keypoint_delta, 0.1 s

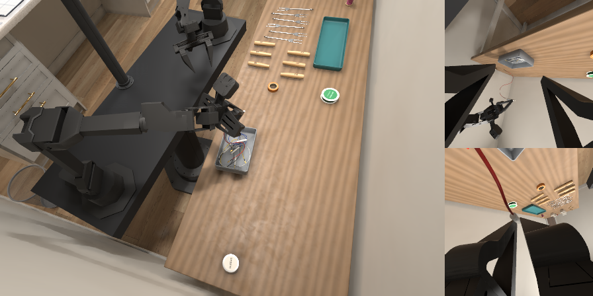R -7 578 421, 60 61 52, -66 0 76, 6. L -146 650 694, 29 63 -72, 93 0 38, 66. Camera 818, -9 88 46, 99 11 0

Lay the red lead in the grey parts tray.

R518533503487511503494510494 L500500500500500500500500500
